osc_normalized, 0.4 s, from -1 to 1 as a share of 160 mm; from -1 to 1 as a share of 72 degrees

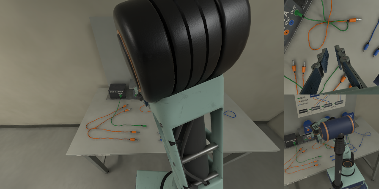R 457 116 155, 22 -19 -96, -65 -76 0, 22. Base. Camera 3 139 663, 74 3 -67, 4 -100 0

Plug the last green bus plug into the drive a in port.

[0.000, 0.000, 0.000, 0.000, 0.000, 0.000, 0.69, -0.162, 0.056, 0.000]
